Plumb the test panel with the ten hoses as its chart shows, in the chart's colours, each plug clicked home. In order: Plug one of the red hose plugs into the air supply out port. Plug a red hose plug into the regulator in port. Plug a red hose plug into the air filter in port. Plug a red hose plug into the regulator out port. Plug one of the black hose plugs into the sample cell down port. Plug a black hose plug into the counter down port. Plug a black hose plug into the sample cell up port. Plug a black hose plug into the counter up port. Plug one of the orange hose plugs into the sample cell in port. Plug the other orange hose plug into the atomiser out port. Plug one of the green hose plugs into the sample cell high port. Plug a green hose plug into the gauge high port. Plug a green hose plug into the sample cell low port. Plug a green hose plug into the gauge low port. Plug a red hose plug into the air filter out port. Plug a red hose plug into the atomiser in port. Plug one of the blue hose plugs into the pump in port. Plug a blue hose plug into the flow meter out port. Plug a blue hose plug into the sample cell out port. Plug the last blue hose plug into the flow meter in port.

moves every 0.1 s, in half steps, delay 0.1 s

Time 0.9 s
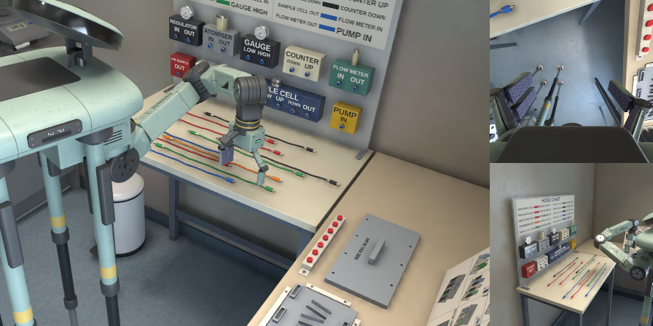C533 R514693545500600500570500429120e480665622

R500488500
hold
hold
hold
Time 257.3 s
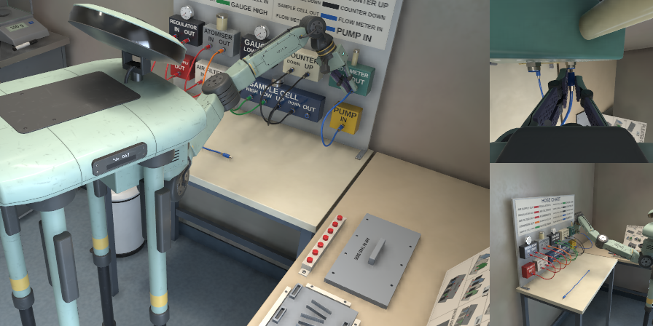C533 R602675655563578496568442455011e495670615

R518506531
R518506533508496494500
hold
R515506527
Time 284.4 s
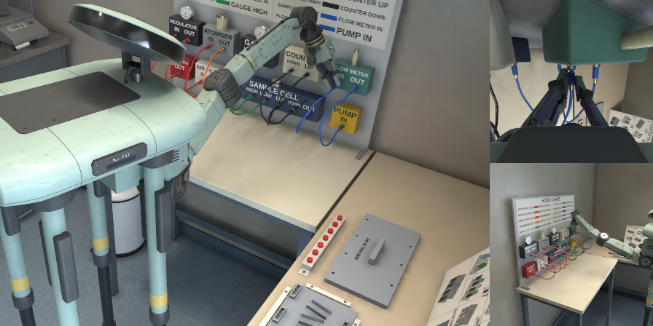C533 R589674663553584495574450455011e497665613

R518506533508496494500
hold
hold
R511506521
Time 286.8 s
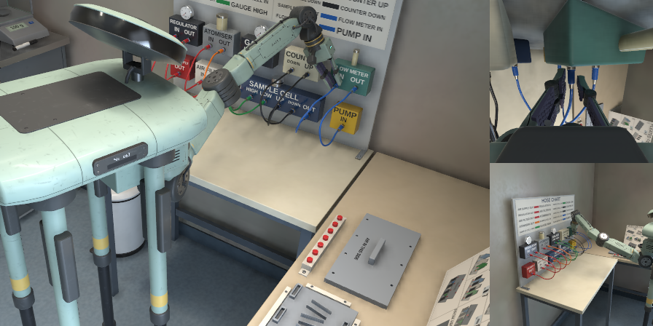C533 R589673663554584496574450456020e495666614

R464482464506498504500e435496523
R455488444510498507540e421500524
R450500424515496513500e421498520
R449510410519496517500e424488510
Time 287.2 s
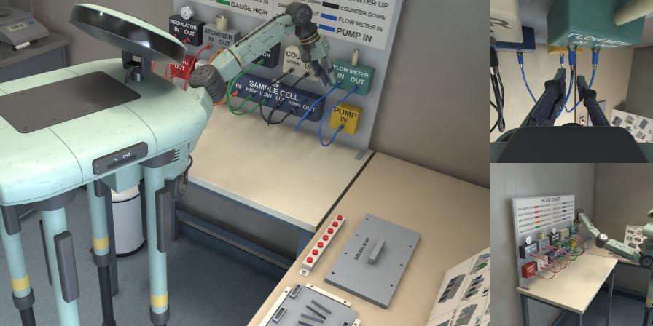C533 R582670655552586501576454454021e483665618

R449516404523496519500
R449518404525496521500
R449516404525496523500e463464488
R451516406525496523500e473456481
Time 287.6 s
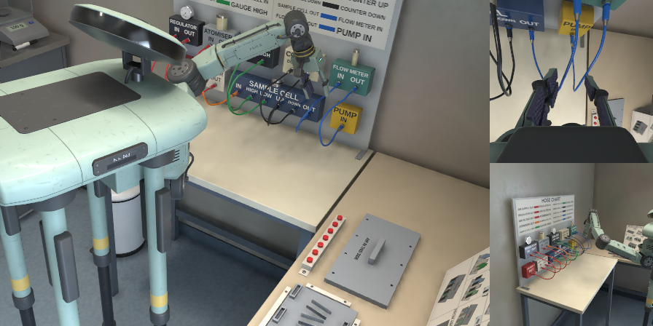C533 R571673635540590519583474451052e468661619

R458514416523498519500e483458481
R464512430521500517500
R474508453515500513500
R484504471508500508500
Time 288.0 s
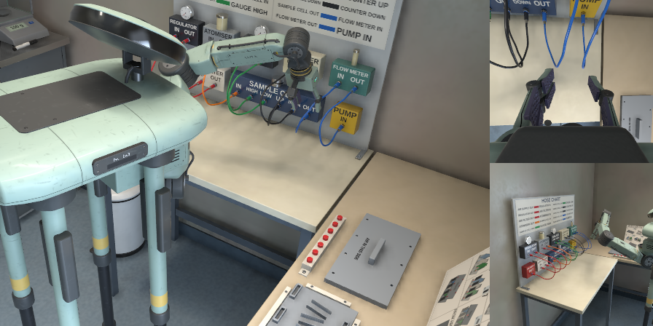C533 R561676617527589536586495450060e463653615

R495502486502500504500
hold
hold
hold
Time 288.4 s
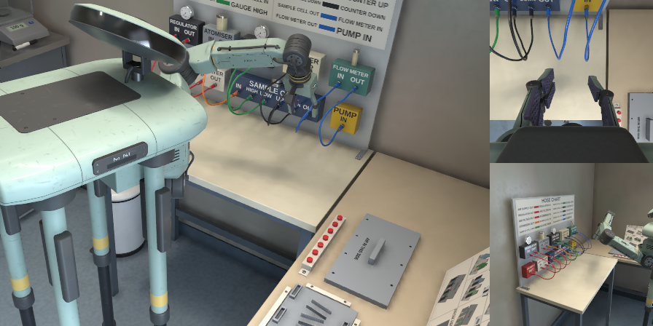C533 R559677613523589540586500450060e463651614

hold
hold
hold
hold
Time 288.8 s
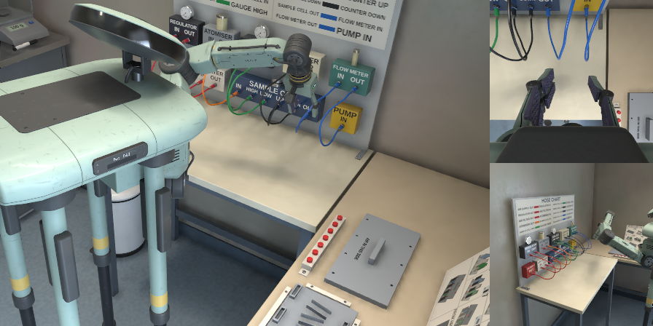C533 R559677613523589539586500450060e463651614

hold
hold
hold
hold
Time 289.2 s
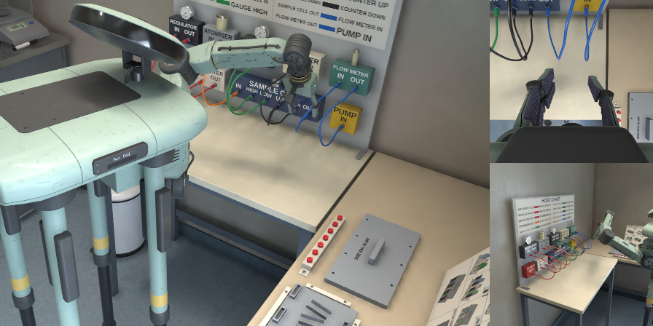C533 R559677613523589539586500450060e463651614

done
